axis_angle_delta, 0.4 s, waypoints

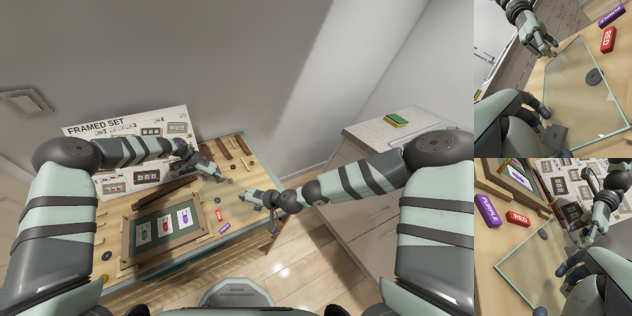R 418 -44 877, 14 14 -98, 54 82 19, 28, tips 13 11 90, 13 67 91, 5 36 63, -8 34 56. L 529 106 887, 2 -10 -99, 20 98 -10, 28, tips 13 -11 91, 13 -68 92, 5 -36 62, -9 -34 55. Base. Head 0 47. Camera 135 0 1449, 68 0 -73, 0 -100 0

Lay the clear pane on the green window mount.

right position: 0.1 0.1 -1.5; rotation: -0.09 0.17 0.98 0.5; gripper: 2.8; thumb: 0.0 0.0 0.0; index: 0.0 0.0 0.0; middle: 0.0 0.0 0.0; ring: 0.0 0.0 0.0
left position: 0.1 0.1 -1.4; rotation: -0.60 0.74 -0.29 0.1; gripper: 2.8; thumb: 0.0 0.0 0.0; middle: 0.0 0.0 0.0; ring: 0.0 0.0 0.0
base: 0.0 0.0 0.0
